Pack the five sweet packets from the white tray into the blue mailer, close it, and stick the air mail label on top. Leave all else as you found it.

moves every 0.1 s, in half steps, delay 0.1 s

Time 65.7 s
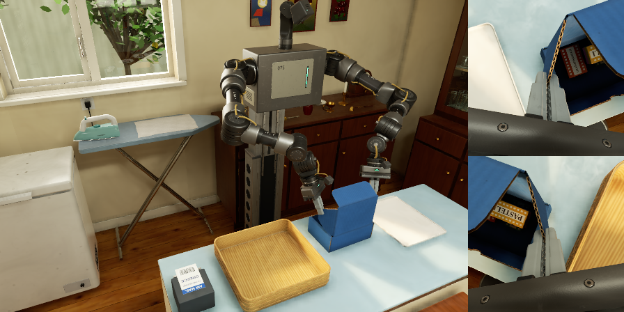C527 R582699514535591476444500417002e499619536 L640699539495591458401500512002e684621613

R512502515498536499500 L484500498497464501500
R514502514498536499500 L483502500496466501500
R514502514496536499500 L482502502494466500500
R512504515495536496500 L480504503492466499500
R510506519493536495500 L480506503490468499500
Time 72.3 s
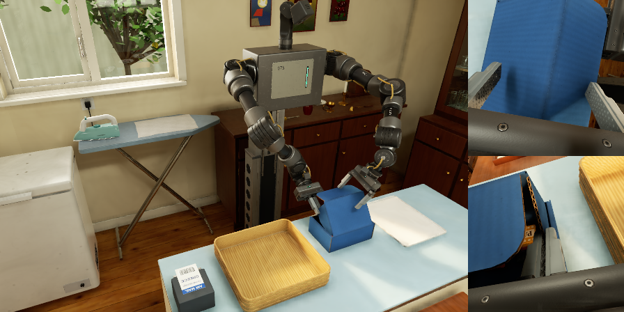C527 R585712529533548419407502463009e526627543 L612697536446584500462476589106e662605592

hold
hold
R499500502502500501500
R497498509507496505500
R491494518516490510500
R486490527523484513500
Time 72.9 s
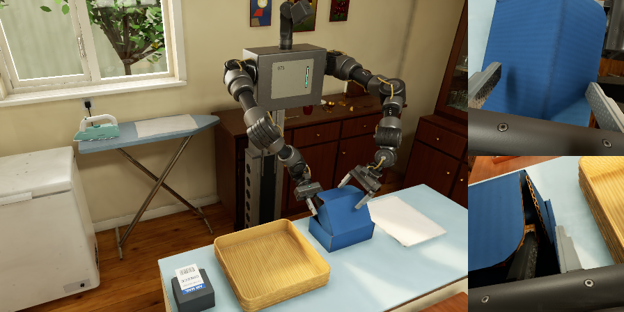C527 R584712529533550420407502463024e524627543 L612697536446584500463476590106e662605591

R480490533528480516500
R478490537532478518500e431488484
R472488537532480518500e430494488 L499504502
R448470520527490514500e425490490 L497520508
R422452500519502511500e420482486 L495536513
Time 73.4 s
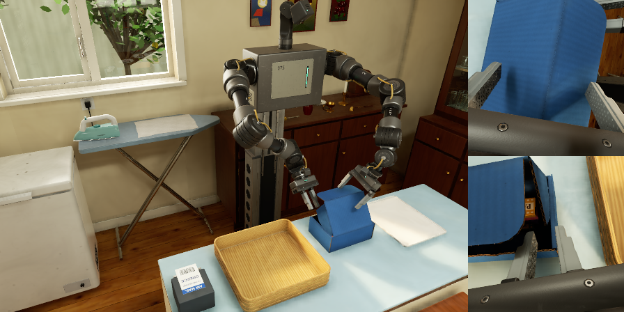C527 R580709537536571439414500449024e510624538 L612697536446584500463476590106e662605592

R401444475514514503500 L493548514
R390452463508520496504 L494550511498500499496
R390472452505526485500 L497544501494500498500
R396490448504530478506 L501534496493500495490
R401502443503534473500 L502524494491500495500
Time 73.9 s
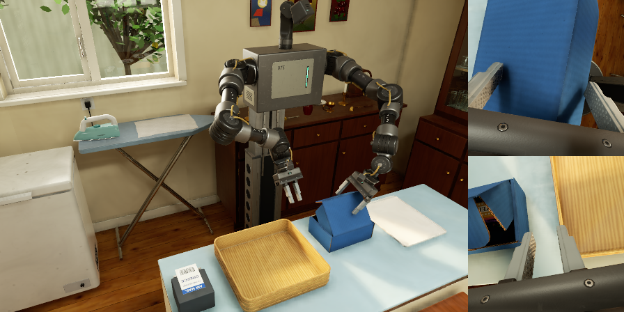C527 R558699532530577444409505458028e486618536 L612706538446584499463477590102e661611592

R406506443502534471500e366492543 L501518496491500495494
R406506441500532470500 L502514494491500497500
R405504438500532470505 L501512496491500497495
R405506440500532470500 L501510496491500497500
R404506442500532470500 L501508496492500497493
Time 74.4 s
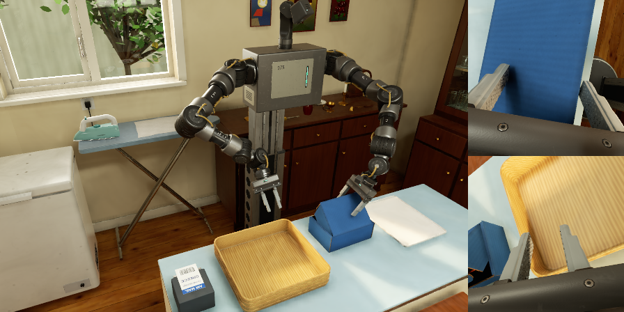C527 R535700518531572438405527484035e454616546 L612710536449586492462486591087e662613593

R406506443499532472500 L502508494492500497500
R404506442502532471505e447488536 L501508496492500497493
R406508443502532471500 L502508494493500495500
R406508443502532471500 L501506496494500498500
R405510445501534473500 L502504494496500499500
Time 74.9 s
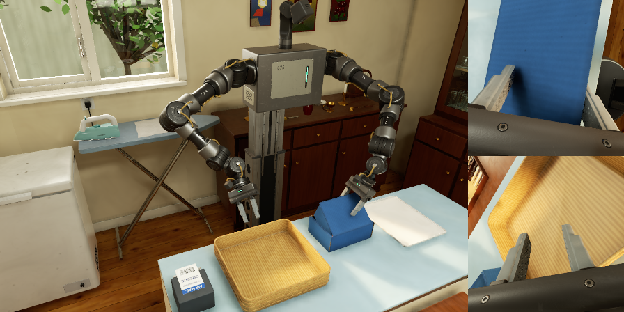C527 R512701504530565431413549509040e439614556 L612711536452587486461494592075e664614595

R403512444501534473500
R406514443501532473500
R403514444502532471500 L503504499498500499500
R405514445502532471500e490502511 L500506500494500498500
R403514444501532473500e495504507 L499510502489500494500
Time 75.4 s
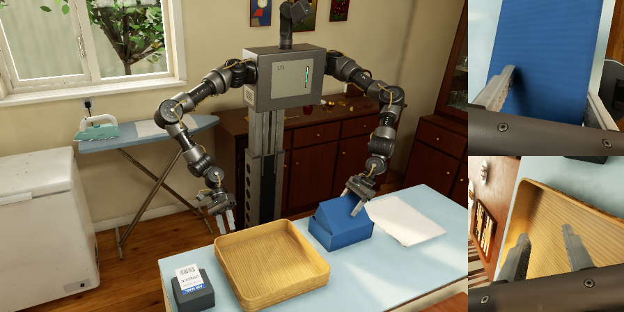C527 R489704491525560424433567531040e432615562 L612711535452587484462495592075e664614595

R405516445501532473500e501510503 L499514504487500493500
R405518445501532473500 L498516506486500493500
R403518444502534471500 L498520506485500495500
R406518447503532473500 L497522508487500495497
R420514456502528477500 L499522508489500496500
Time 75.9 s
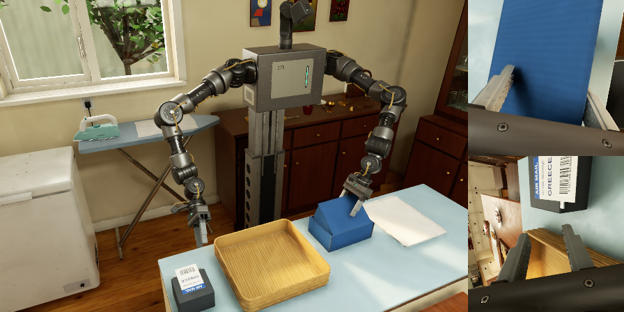C527 R467708477518556419461579546040e432617564 L612714536457587475461508592075e668615597

R440512466502520484500 L499522508491500495500
R467506480501512490500 L499518510
L499514508
hold
hold
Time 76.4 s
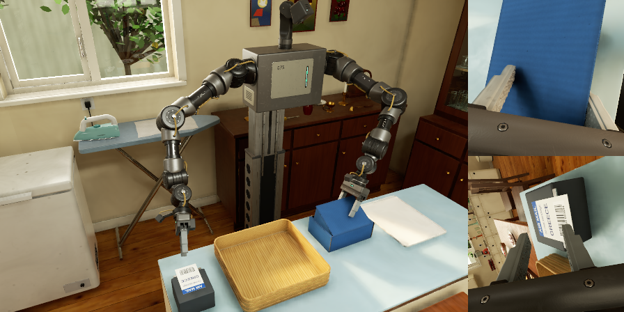C527 R454711470513555418478582552040e434621564 L612716537460585467462517591074e669617599

L501508504
hold
hold
L497510509508500503509
L494512517513500505519
L493512521517500506500
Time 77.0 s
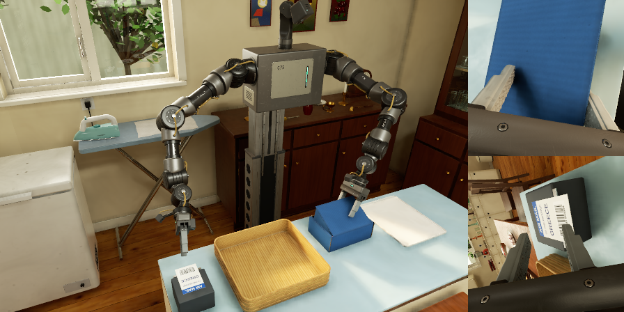C527 R454710470513555418478582552040e434621564 L611717538459586468461516591083e669617599

L497508514519498507513
L497506514519500507500
L497504514517500506505
L495510515515500505500
L495518513511500504500
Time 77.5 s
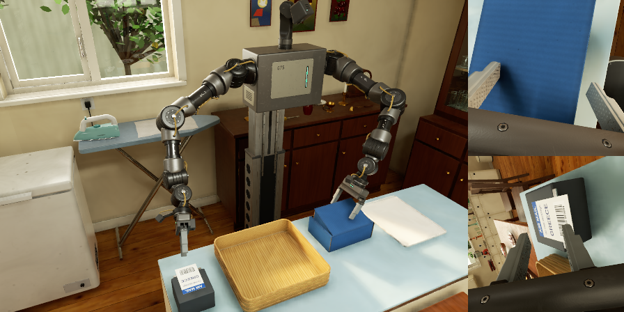C527 R454711470513556418478582552040e434621564 L610717541455587478461504592109e668618598

L496524511
L497526509
L500520506502500501500
hold
hold
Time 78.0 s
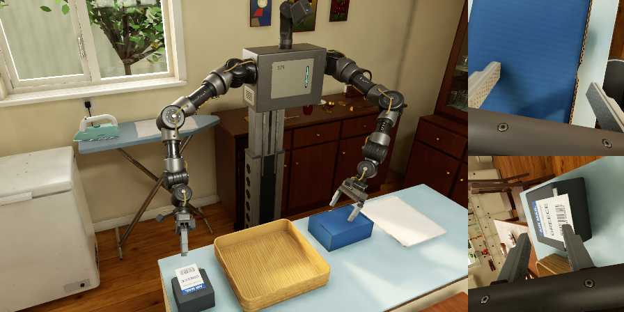C527 R454710470513555418478582552040e434621564 L610721542454586479461502592109e666620598

L500508506
hold
R500510500496500499500
R497524503489500496500
R495542502483500494500
R493552502481500493500
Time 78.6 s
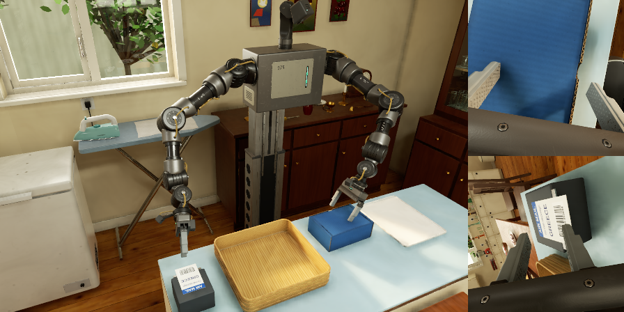C527 R454712470513553416479584550040e435624564 L610721542454586478461502592109e667621598

R498544495483498494500
R506526483489500496500
R512508472
R515500471
R510498478
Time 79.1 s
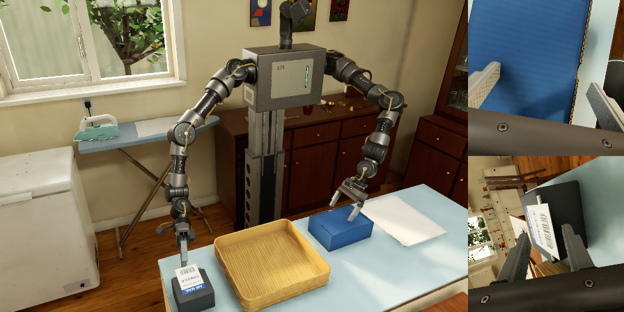C527 R454720468516543411483590540040e444639565 L610721542455586478460502592109e667621599

R505498487
hold
hold
R500500500499500502460
hold
hold
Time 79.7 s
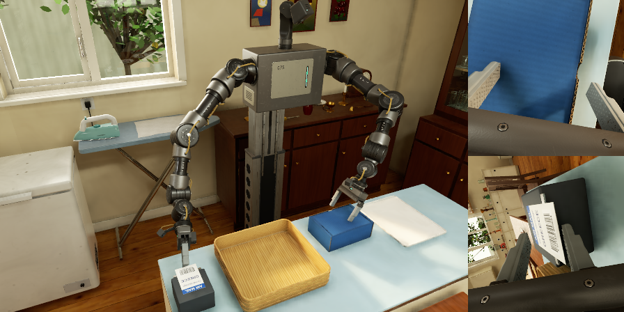C527 R455720465515543411483590540040e446640564 L610721542455586478460502592109e667621599

hold
hold
hold
hold
hold
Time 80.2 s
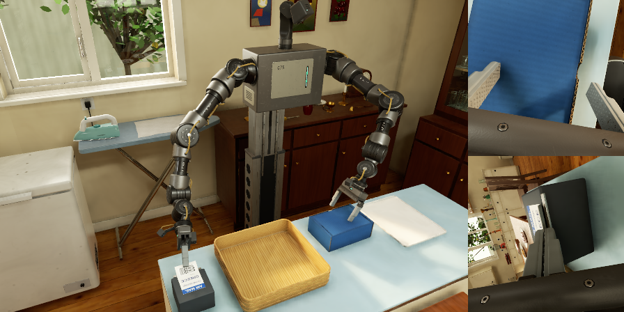C527 R455720465515543411482590540000e446640564 L610721542454586478461502592109e667621598

hold
hold
R499476508500498500500e476466496 L499482508
R502448518500496500500 L499458508504496501488
R520418528500492500500 L502438505501486503500
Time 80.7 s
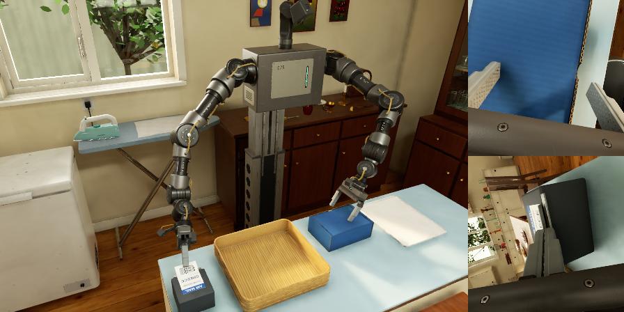C527 R455719465515543411482590540000e445638563 L610721542455587479461501592108e667620599

R541404534500486500500 L507438505499474504478
R574412537500476500500 L513452505497464503500
R601434538500468500500 L515468499496460505489
R623464542501460498500 L516478497494460504500
R629486542501458498500e504488489 L517480495494460504489
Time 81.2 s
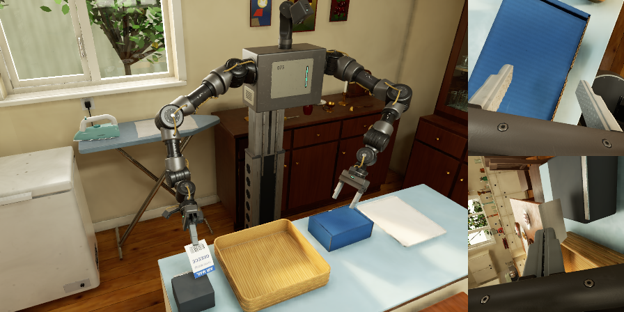C527 R467701473527543414477590537000e432620565 L611708543458585468442502581075e676614603

R630498547500458500500e515498482 L516478497495460502500
R631498549498458499500e520502480 L515478499494460504489
R629498550500458500500e522506480 L515478501494460504500
R630500551501458498500e528508476 L516478502494458504488
R631500549500460500500 L517476500494460504500
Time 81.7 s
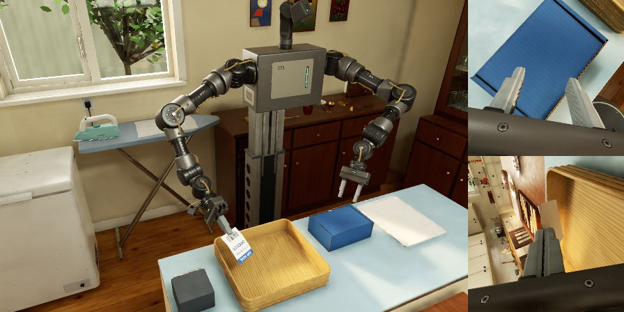C527 R497699484554543428466590528000e434618562 L615703542469582452418502558052e682616609

R629502550500460500500 L517478500495460502489e507498505
R626500551500458500500 L517478500495460502500e502498501
R626498551501458498500 L517478500495460502489e499498497
R623500553500460500500 L517478500494460504500
R626500551500460500500 L516480502494462504495
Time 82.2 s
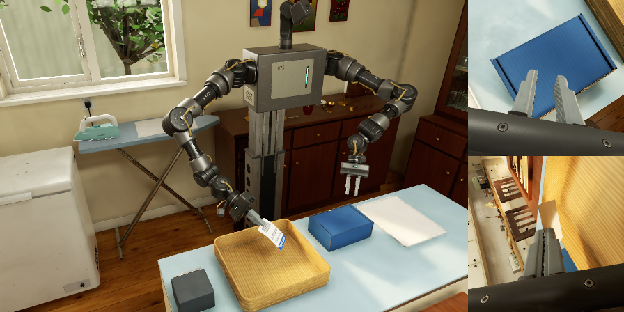C527 R527699496575543450459590515000e443620555 L619698542485579441404502527018e683616610

R625500553500458500500e565506460 L514482503495468502500
R624500551500458500500e572506460 L512488502497476501500
R622500552502460501500e578504460 L506494500499486502500
R622500552502462501500e581504463 L502498501500494500500
R621502554500464500500e589508466
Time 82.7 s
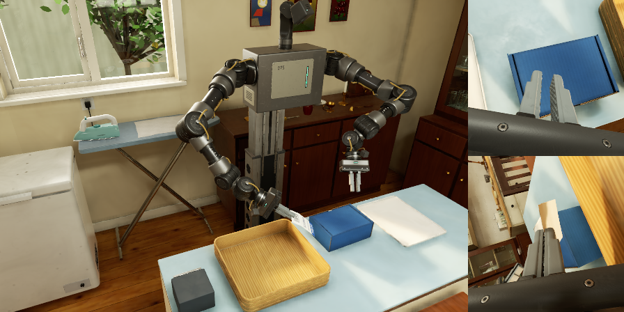C527 R557699509588543477456590500000e459622546 L622694543497577436400500504013e682617609

R621504554500466500500e593514472
R622504552500468500500e598512476
R620504549500470500500e605516480
R618508549500474500500e605516486
R615510547500476500500
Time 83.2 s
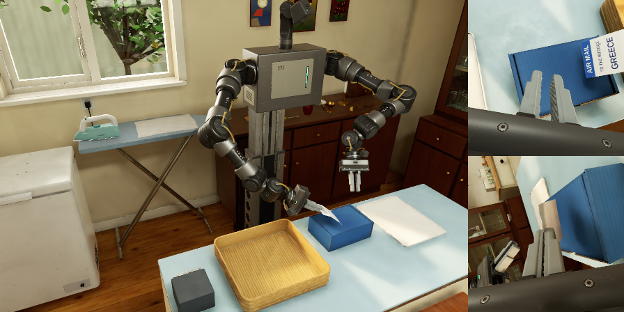C527 R586700522590542502458590489000e481625540 L622694543498577436400500503013e682617609

R596508541500482500500
R574506531500486500500
R541504517
R514502507
hold
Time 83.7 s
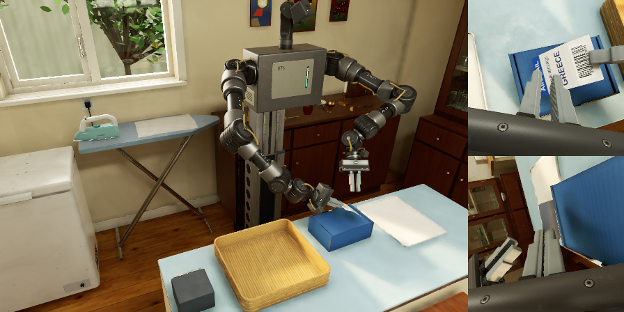C527 R607702530589542516460590483000e500629539 L622694543498577436400500503013e682617609

hold
hold
R494514500499498502500
R485530499499496502500
R478540496
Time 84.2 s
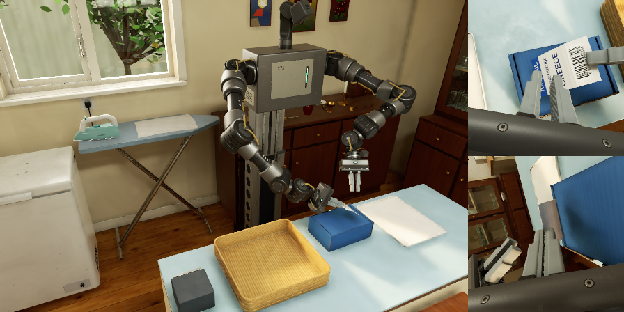C527 R607702531589543516460590483000e500629540 L622694543498577436400500503013e682617609

R475540493
R476538489
R477540492
R484540492
R487540495500500500514
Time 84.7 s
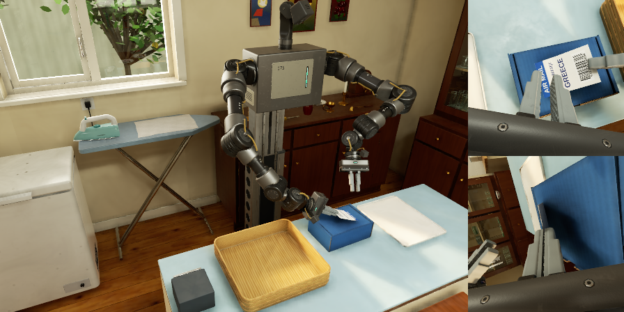C527 R601712529589543517460590482000e500635543 L622694543498577436400500503013e682617609

R494526498
hold
hold
hold
hold
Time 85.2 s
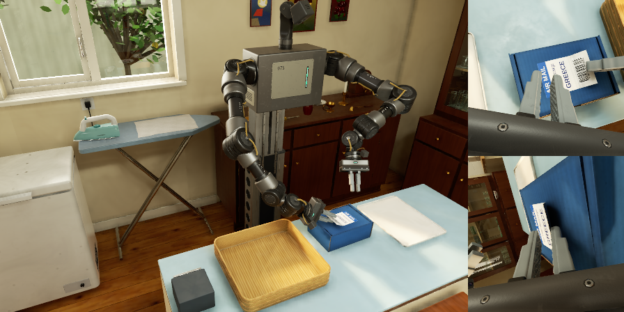C527 R600717528589543517460590482014e502640545 L622694543498577436400500503013e682617609

L498516495500492500500
L494532487502482501500
L490552481502470501500
L488562474502464501500
L486572474502460501500
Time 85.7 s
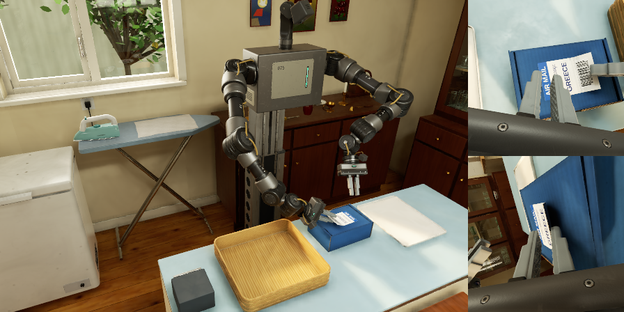C527 R600717528589543517460590482014e501640545 L622699541504577437400500493013e677621606

L486572474502460501500
L487568478502462501500
R496500499 L490562481502468501500
R480496491 L494552487502480501500
R459490483497500501500 L498540495
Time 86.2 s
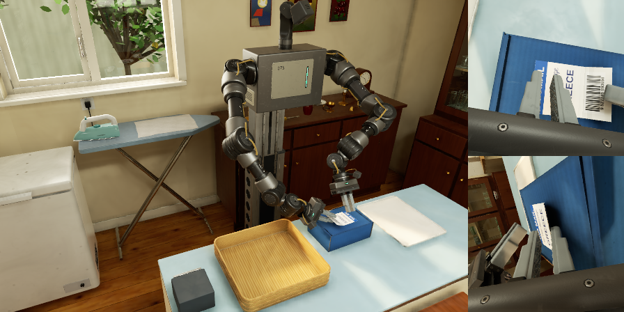C527 R600717528589543517460590482014e501640545 L618716535522579442407499463013e659636601

R440474478490498505500 L500524500500498500500
R430458481482494508500e439430468 L497506501
R430444483474492512500 L490492499
R433438486470490513500e430408471 L479480493
R436434490466488513500e424416481 L460480481
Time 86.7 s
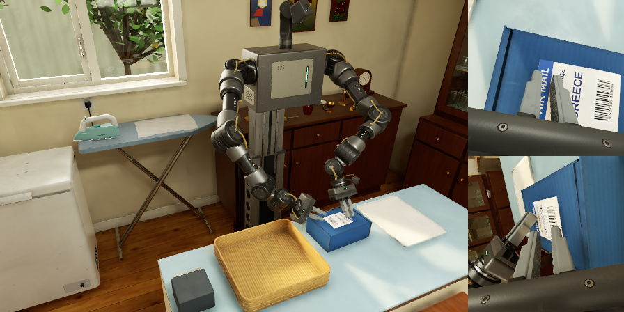C527 R586710524586549514456585472014e490628539 L618720534525579443409499459013e655638601

R434432493465488515500e423420489 L448494479
R436430494465488515500e427426497 L454514486
R439434493467490516500e434430502 L479522493
R450444493472490513500 L497520497
R466460494480492510500 L500506500
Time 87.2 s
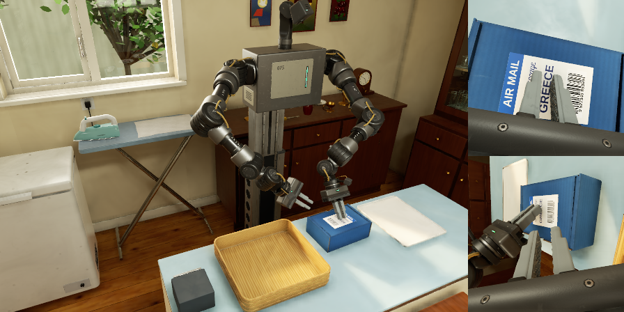C527 R571694522579561505451568445014e472609537 L609720530525579444409500459013e647639598

R482478496490496505500 L494492498500500500500
L483480494
L460480481
R500500500500500500500 L444494478
L455514484
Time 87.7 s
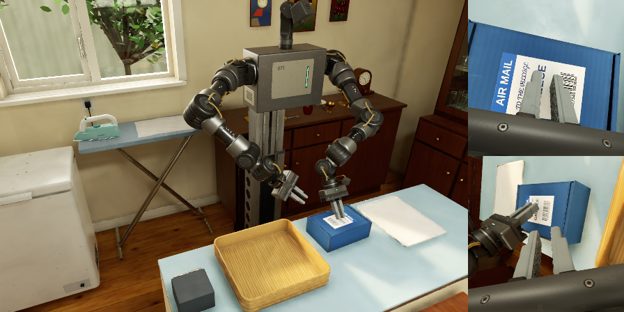C527 R566689521576565502450560438014e467603538 L606718529525579444409500459013e644639597

L479524493
L498520499
hold
hold
hold
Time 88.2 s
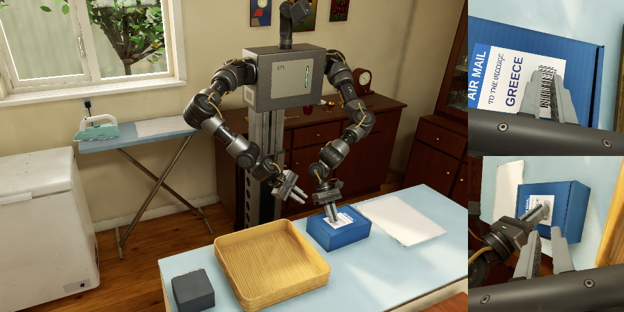C527 R566689521576565502450560438014e467603538 L600720526525578443409500459013e637640595

hold
hold
R500500500500500500540 L505484504
R501500498500500500540 L509458512502502501521
R501500498500500500540 L518434532500506500500
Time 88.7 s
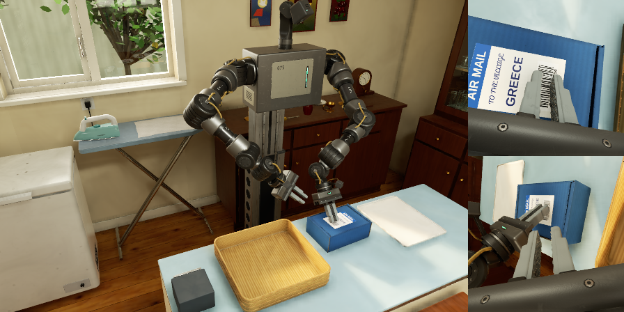C527 R566689521576565502450560438019e467603538 L600720527525579443409500459013e637640596

R502498501500500500540 L530430559498512499540e576490519
R501498503500500500540 L539434580498516499537
R501498503500500500540 L545438588498518499540
R499500502500500500534 L544440590498518499530e571498532
R500500500 L542442590498518499537e559450502
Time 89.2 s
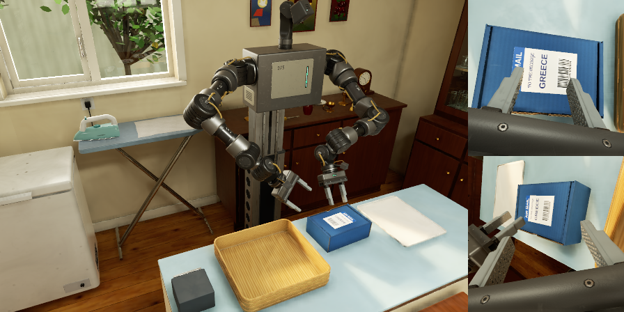C527 R566689521576565502450560438091e467603538 L606704540519578440405499468062e654639601

L539442586498516499500e546390466
L542444585499516497519e533356450
L539454574501514498500e515370459
L530466558501510498500e504408472
L518482534e497452484
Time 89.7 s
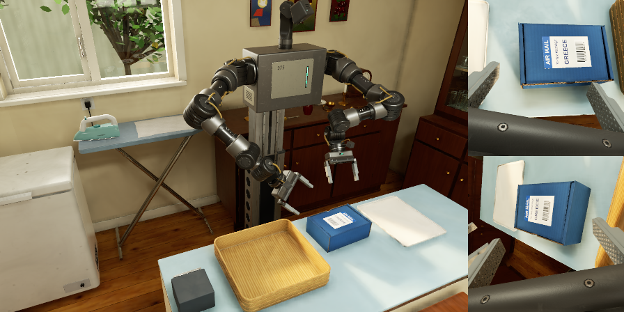C527 R566689521576565502450560438110e467603538 L615691560511576436402499482110e665617596

Le497476490
L503502503
hold
hold
hold
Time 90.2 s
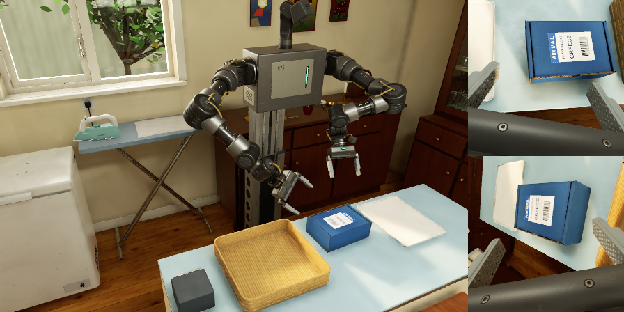C527 R566689521576565502450560438110e467603538 L618689565510576436401499484110e665611594

hold
hold
hold
hold
hold
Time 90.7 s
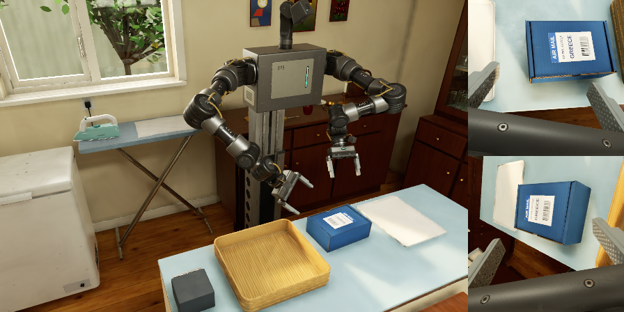C527 R566689521576565502450560438110e467603538 L618689565510576436401500484110e665611594

hold
hold
hold
hold
hold
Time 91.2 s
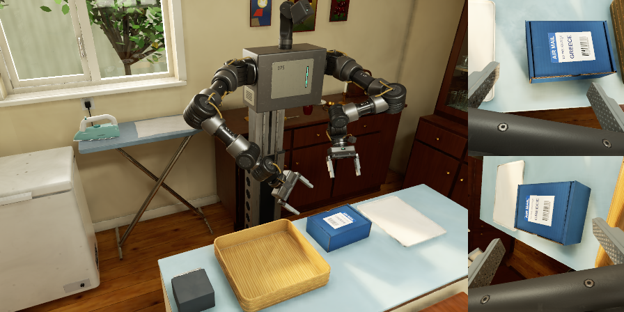C527 R566689521576565502450560438110e467603538 L618689565510576436401500484110e665611594

done
